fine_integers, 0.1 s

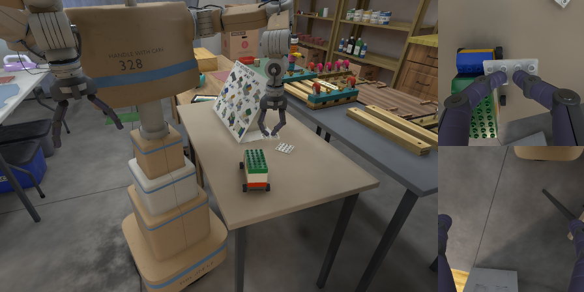R 319 -260 306, 0 0 -100, 0 100 0, 126, tips 0 -74 146, 0 74 147. L 408 298 154, 0 0 -100, 56 83 0, 6, tips 0 10 146, 0 -12 148. Base. Camera 953 -291 604, -70 46 -54, 57 82 -3
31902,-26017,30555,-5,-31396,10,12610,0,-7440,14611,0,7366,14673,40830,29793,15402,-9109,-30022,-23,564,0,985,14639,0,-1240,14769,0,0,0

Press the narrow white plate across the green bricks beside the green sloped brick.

31907,-26058,30612,-1,-31403,4,12610,0,-7436,14613,0,7361,14675,42475,24048,16269,-9126,-30054,52,0,0,-817,13758,0,1629,13257,3,2,1
